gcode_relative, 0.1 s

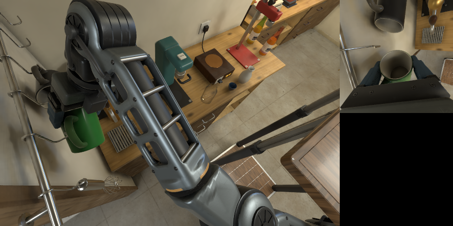R 701 -621 1406, 51 -11 -85, -86 -15 -49, 79. Camera 626 -390 1749, -29 -32 -90, -83 55 8

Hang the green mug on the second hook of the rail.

G91 G1 X5.9 Y-0.1 Z0.5 A0.0 B0.0 C0.0 S69.4
